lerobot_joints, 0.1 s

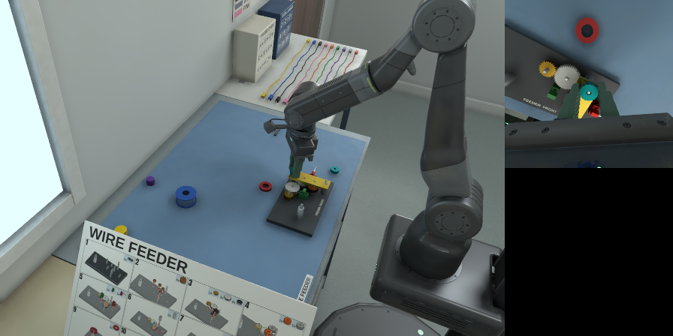R joints 1 28 104 0 48 -34, 456 -67 922, 1 1 -100, 55 -84 0, 25. Torso joints 440. Base. Camera 253 843 1688, 26 -72 -64, -92 -39 7
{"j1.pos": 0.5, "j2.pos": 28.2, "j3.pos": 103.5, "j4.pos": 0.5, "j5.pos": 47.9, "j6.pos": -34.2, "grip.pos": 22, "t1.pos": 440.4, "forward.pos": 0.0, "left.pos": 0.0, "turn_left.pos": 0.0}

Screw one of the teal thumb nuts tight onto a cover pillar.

{"j1.pos": 0.7, "j2.pos": 28.3, "j3.pos": 103.4, "j4.pos": 0.7, "j5.pos": 48.2, "j6.pos": -7.3, "grip.pos": 18, "t1.pos": 440.4, "forward.pos": 0.0, "left.pos": -0.1, "turn_left.pos": 0.0}
